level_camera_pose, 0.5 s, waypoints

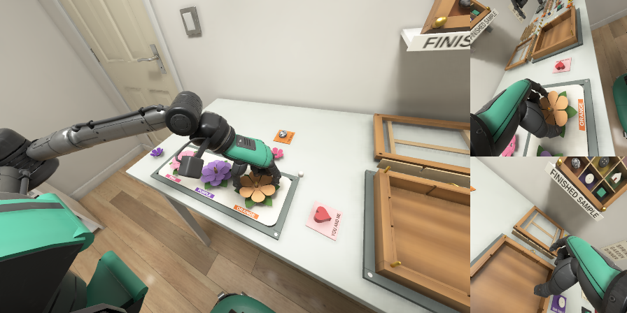R 368 194 110, 0 100 0, 51 0 86, 57, tips 15 -2 124, 15 96 125, 6 43 74, -10 40 66, -22 39 59. L 7 308 220, 0 100 -1, -100 0 -2, 44, tips 15 -5 124, 15 -84 125, 7 -44 70, -10 -41 62, -22 -40 56. Base. Head 31 30. Camera 1164, -10 69 72, 99 15 0
R592549277500600500551500586057t500500500i500500500m500500500r500500500l500500500 L502577305500600499400500498044t500500500i500500500m500500500r500500500l500500500 B500500500 E500500

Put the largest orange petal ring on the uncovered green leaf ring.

Rt500499500l500500499 L502577305500600500400500498043m500500501l500500501
